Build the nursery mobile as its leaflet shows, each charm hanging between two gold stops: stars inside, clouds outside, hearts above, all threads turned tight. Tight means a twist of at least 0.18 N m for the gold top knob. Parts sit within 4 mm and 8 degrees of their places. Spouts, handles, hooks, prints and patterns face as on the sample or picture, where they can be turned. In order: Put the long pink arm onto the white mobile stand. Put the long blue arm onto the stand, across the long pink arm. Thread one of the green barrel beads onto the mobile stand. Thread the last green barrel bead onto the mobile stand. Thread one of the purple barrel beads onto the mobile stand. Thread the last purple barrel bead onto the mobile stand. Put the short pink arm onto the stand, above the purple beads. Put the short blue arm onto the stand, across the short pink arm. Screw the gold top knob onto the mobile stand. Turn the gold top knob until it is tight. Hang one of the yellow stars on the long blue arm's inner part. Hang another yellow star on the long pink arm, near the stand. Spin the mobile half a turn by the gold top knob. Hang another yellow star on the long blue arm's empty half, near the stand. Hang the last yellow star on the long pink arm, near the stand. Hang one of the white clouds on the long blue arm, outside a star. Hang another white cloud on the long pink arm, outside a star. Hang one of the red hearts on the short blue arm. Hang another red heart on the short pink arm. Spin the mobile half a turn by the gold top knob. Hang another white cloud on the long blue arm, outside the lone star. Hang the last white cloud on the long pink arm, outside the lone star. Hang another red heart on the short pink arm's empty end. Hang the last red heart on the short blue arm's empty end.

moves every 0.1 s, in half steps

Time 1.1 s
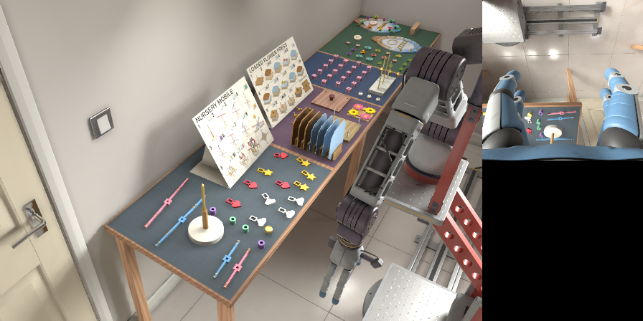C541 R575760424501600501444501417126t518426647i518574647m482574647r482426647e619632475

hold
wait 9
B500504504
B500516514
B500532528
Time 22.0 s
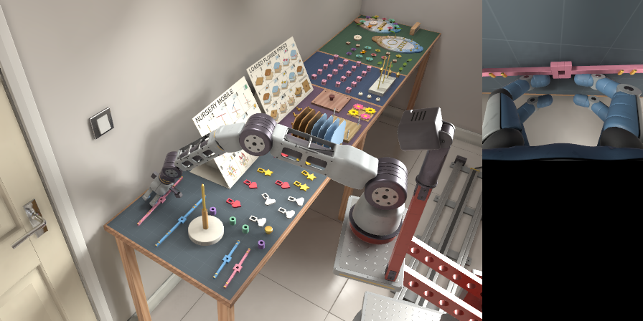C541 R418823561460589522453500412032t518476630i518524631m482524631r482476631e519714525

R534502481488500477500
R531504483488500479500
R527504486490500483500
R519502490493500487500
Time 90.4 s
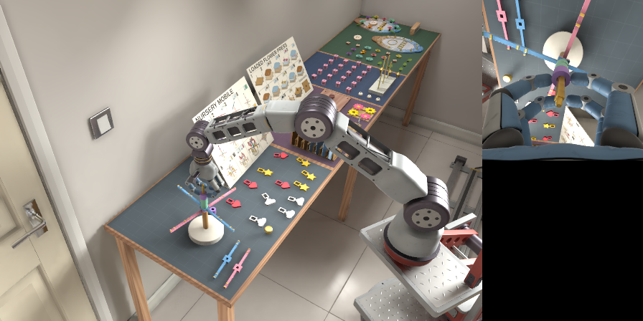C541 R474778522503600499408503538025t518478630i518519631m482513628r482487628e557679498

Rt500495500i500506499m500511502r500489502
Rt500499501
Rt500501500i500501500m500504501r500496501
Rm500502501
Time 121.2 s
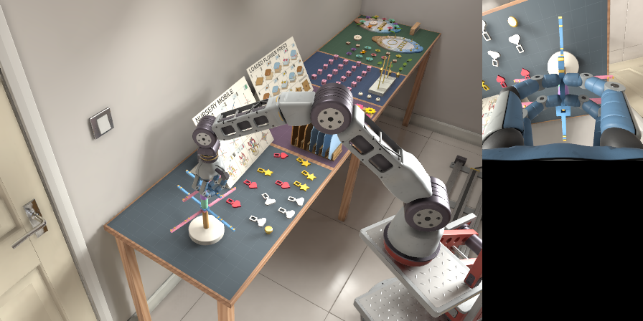C541 R480765510502600500428501431003t518490629i518509629m482509630r482490630e566667491

R500512500500496500500
R502512502500492500500
R502510502500492500500
hold
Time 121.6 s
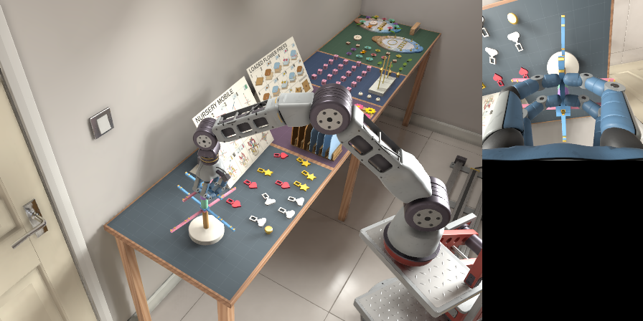C541 R481767510501600500431501428003t518490629i518509630m482509630r482490630e565667491

hold
hold
Rt500503499i500495498m500494497r500506497
Rt500500501i500499500m500499500r500501500
Rt500499500i500501500m500501500r500499500
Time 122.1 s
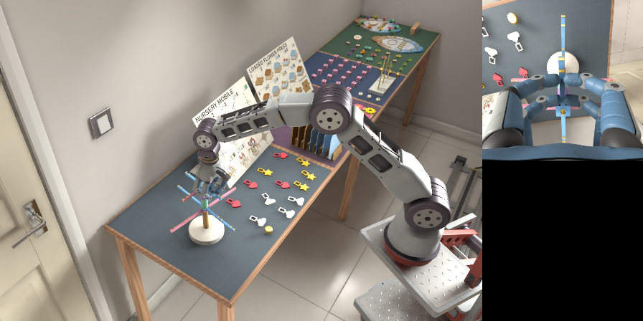C541 R481767510501600500431501428004t518489630i518510630m482510630r482490630e565667491

hold
Rt500499499i500501499m500501500r500499500
Rm500501500r500499500
Rt500495500i500505500m500506500r500495500
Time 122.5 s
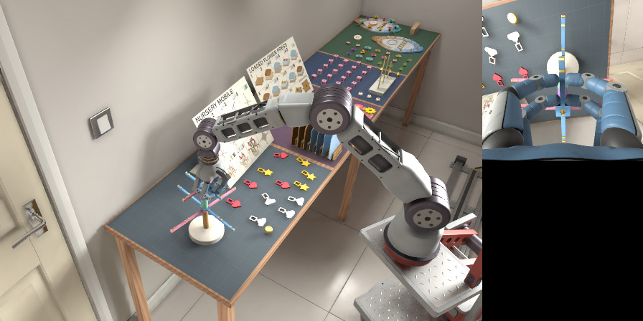C541 R481767510501600500431501428007t518488629i518511630m482511630r482488630e565667491

Rt500491500i500509500m500509500r500491500
Rt500492501i500509501
Rm500505501
hold
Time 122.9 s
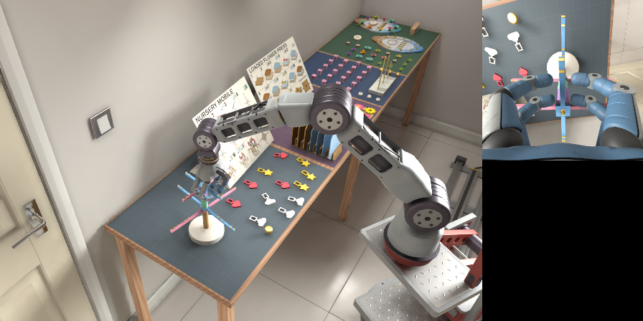C541 R481767510501600500431501428024t518480630i518520630m482519630r482480630e565667491

hold
Rm500501500
hold
R504488498
R509470493
R534458499498504500500
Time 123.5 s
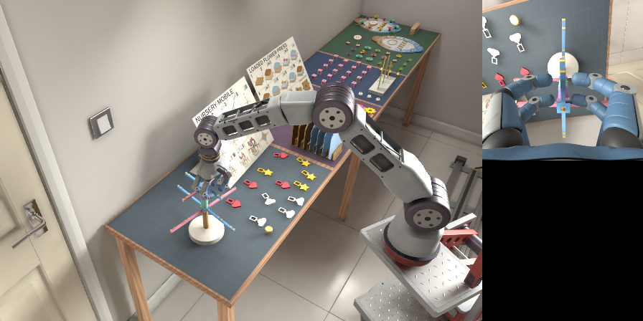C541 R482763509501600500431501428025t518479630i518521631m482521631r482479630e566666490

R567464512496508502500
R596490524496512502500
R607530525498510502500
R600570519502504500500
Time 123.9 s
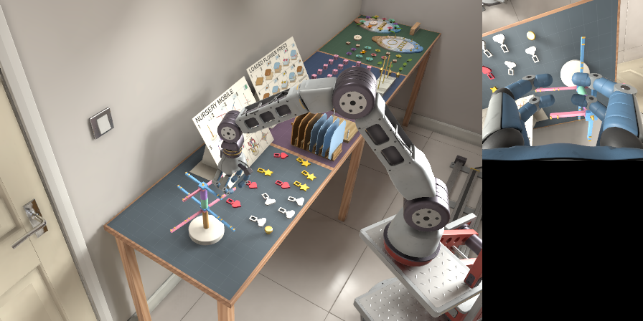C541 R501764514499600498426498433025t518479630i518521631m482521631r482479630e579655491

R583596513504498498500
R567614506504494496500
R560622503504492496500
R560620501504492498500
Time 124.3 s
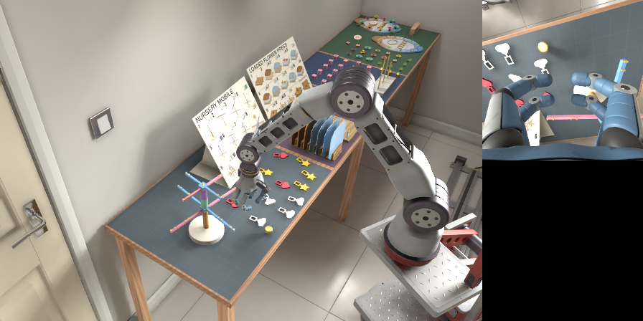C541 R515787515502600500429501430025t518479630i518521631m482521631r482479630e578656494

R564616500502496498500
R565604504500504500500
R561588507498510502500
R551568506498510502500
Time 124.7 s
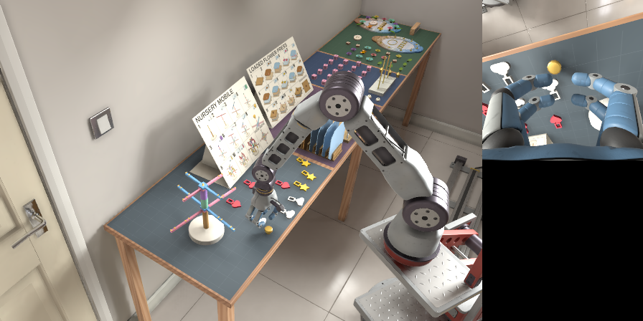C541 R526805516501600500428501431025t518479630i518521631m482521631r482479630e573662498

R539550505500508500500
R522530502500506500500
R510514501
R502502502
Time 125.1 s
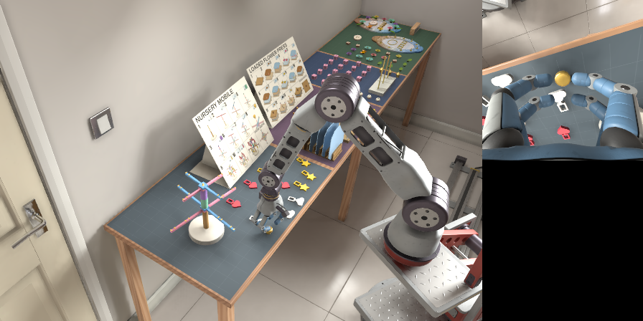C541 R532813516501600500425501434025t518479630i518521631m482521631r482479630e571665501

hold
hold
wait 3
R500522498t500501500i500499500m500499500
R500542498
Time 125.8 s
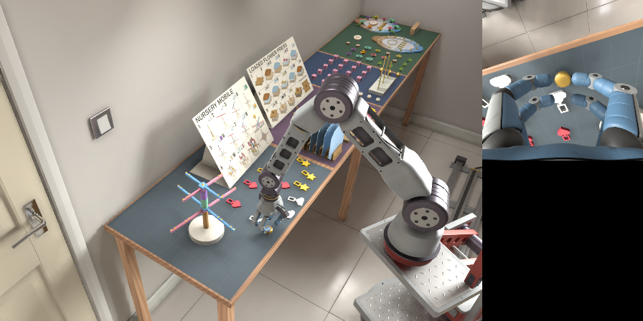C541 R532815516501600500425501434025t518480630i518520631m482521631r482479630e570665501

R500552498
R500544500
R500528500
hold
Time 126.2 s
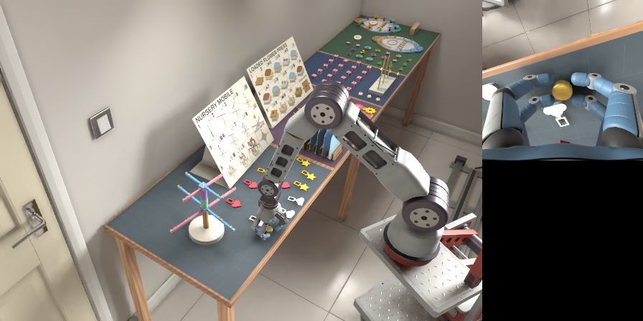C541 R532823516501600500425501434024t518480630i518520630m482520631r482479630e565672503

R500500500
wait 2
Rt500503500i500497500m500497500r500503500
Rt500504500i500495500m500495500r500505500
Rt500504500i500495500m500495500
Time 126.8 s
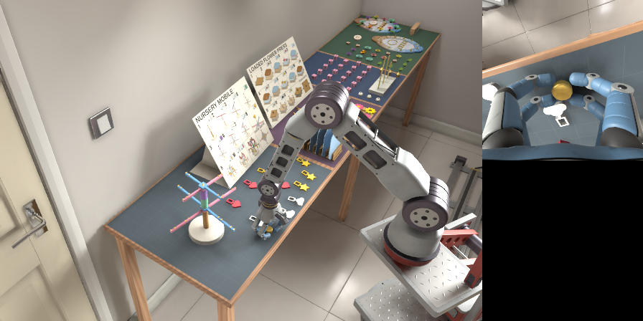C541 R532823516501600500425501434019t518482630i518518631m482518631r482482630e565672503

Rt500503500i500495500m500495500r500505500
Rt500503500i500495500m500495500r500505500
Ri500495500m500495500
Rt500503500i500495500m500495500r500505500
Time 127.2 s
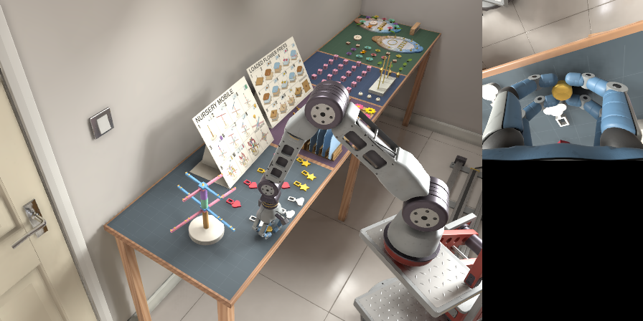C541 R532823516501600500425501434009t518486631i518511631m482511631r482487630e565672503

Rt500504500i500495500m500495500r500505500
Rt500500499i500499499m500499499r500501499
Rt500501498i500496497m500496497r500503497
Rt500503497i500493495m500493495r500506496
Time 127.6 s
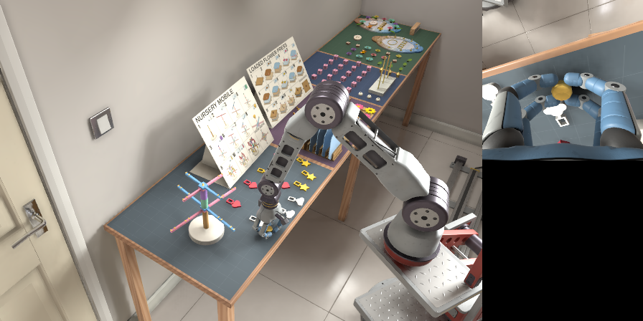C541 R532823516501600500425501434007t518487630i518510630m482510630r482489630e565672503

hold
R500488500t500504498m500494497r500507497
R498466500i500494498m500496499r500506498
R479440508500484500500t500504498i500494497m500494497
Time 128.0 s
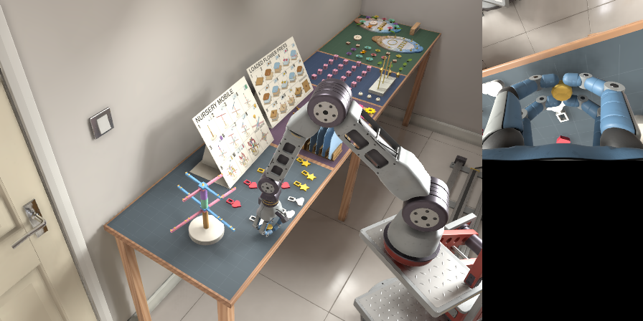C541 R531818516501600500425501434004t518488629i518508630m482508629r482490630e566670503

R449422517500458496500i500493497m500494497r500506497
R426410527499434494500t501504499
R417402536499422492500m500494497r500507497
R422394545499420490500
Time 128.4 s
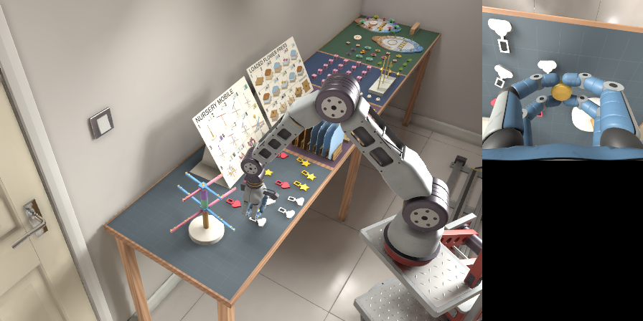C541 R519802521504600500456502410002t519489629i518508630m482507629r482490630e571664500

R430390548499420488500
R440384552499422488500t500504498i500493496m500494497
R446378551499422488500
R447376541497422490500
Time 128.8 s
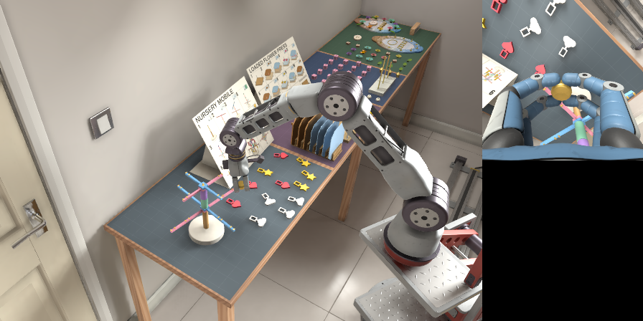C541 R505776532512599504517502401001t519490629i518507630m482507629r482490630e572663501

R444378527495420492500
R430394500492420497500
R413416472490422503500
R403448446489428509500
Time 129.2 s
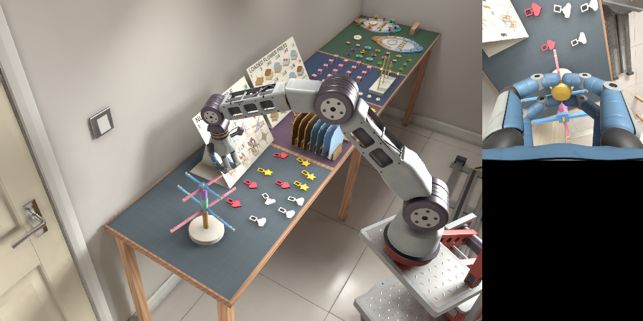C541 R489756531510599504566496425001t519490629i518507630m482507629r482490630e570665499

R406472434491438513500
R420494437491450513500
R439510445493462511500
R461524463495476509500
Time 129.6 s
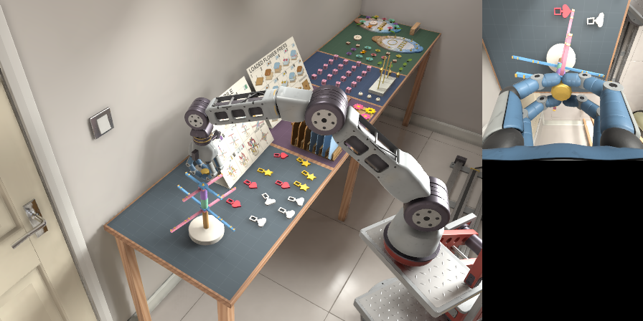C541 R474755519502600500587498450001t519490629i518507630m482507629r482490630e563671495

R480532482
R496528496
R500516500500500500500
hold
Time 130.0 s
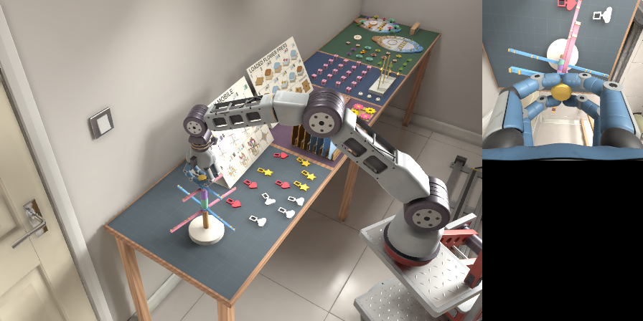C541 R473760517501600500588499452001t519490629i518507630m482507629r482490630e561672494

hold
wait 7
R502502500
R502504500
R502508500
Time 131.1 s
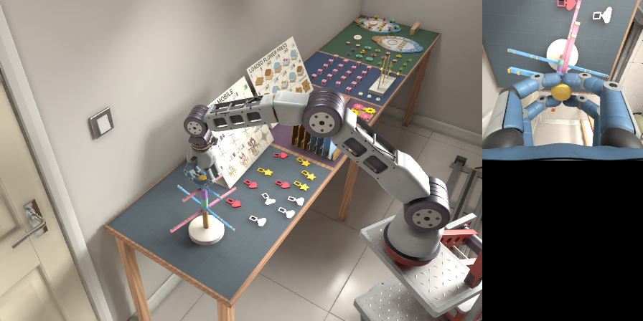C541 R473760517501600500588499452001t519490629i518507630m482507629r482490630e561672494

R500508500
R500508500
R500506500
R500506500
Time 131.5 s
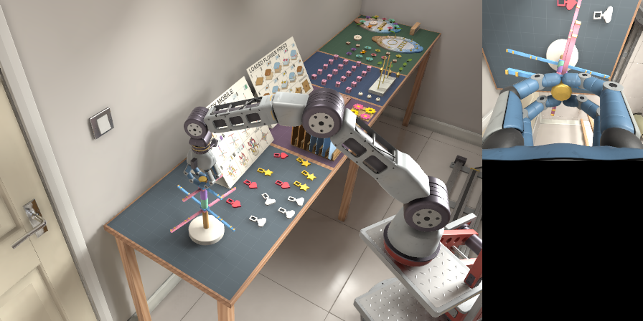C541 R473762517501600500588499452001t519490629i518507630m482507629r482490630e561673494

R500504500
hold
R500500500
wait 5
R500500500500522500500
R500500500500550500500
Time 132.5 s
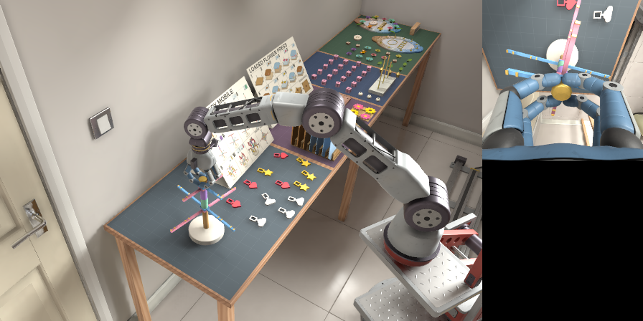C541 R473762517501600500586499448001t519490629i518507629m482507629r482491630e561673494

R500500500500582500500
R500500498500604500500
R500500498500616500500
R500500498500618500500
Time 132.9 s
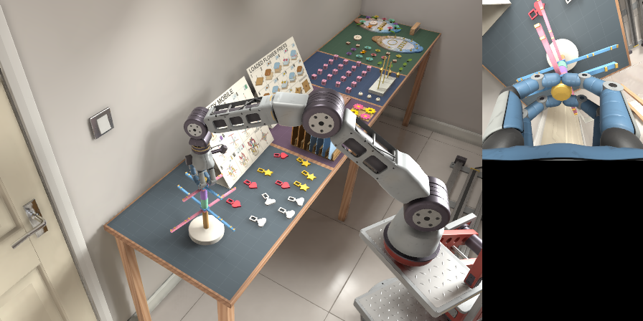C541 R473762517501600500535500407001t519490629i518507629m482507629r482491630e561673494

R500500500500618500500
R500500500500618500500
R500500500500620500500
R500500500500620500500
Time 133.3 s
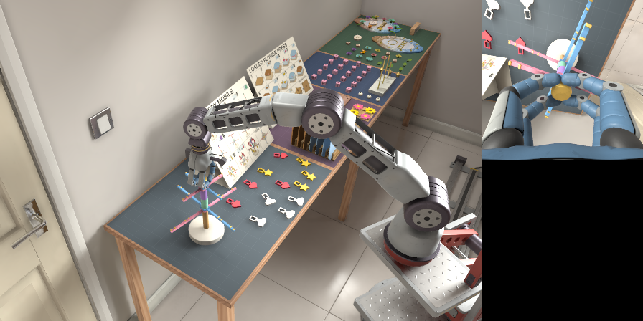C541 R473762517501600500455501410000t519490629i518507629m482507629r482491630e561673494

R500500500500620502500
R500500500500620502500
R500500500498618500500
R500502500498618500500
